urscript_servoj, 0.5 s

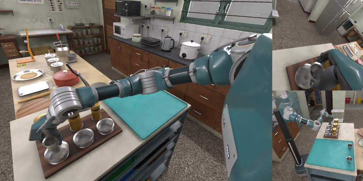R joints 57 13 -70 85 -151 73 -128, 602 97 120, 0 1 -100, 97 26 1, 41, tips 14 15 124, 24 72 125, 6 72 125, -10 43 56, -22 42 51. Torso joints 840. Base. Camera 207 234 559, 33 -76 -56, -90 -43 5
servoj([1.0024, 0.2304, -1.2209, 1.4858, -2.6412, 1.2689, -2.2379])
rq_move(145)
set_thumb([0.014, 0.015, 0.124])
set_index([0.024, 0.072, 0.125])
set_middle([0.006, 0.072, 0.125])
set_ring([-0.010, 0.043, 0.056])
set_little([-0.022, 0.042, 0.051])
set_torso([0.840])
set_base([0.000, 0.000, 0.0000])

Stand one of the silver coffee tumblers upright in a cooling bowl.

servoj([0.9556, 0.2318, -1.2575, 1.4458, -2.7119, 1.1767, -2.2070])
rq_move(185)
set_thumb([0.014, 0.026, 0.123])
set_index([0.023, 0.066, 0.124])
set_middle([0.006, 0.065, 0.123])
set_ring([-0.010, 0.043, 0.055])
set_little([-0.021, 0.041, 0.051])
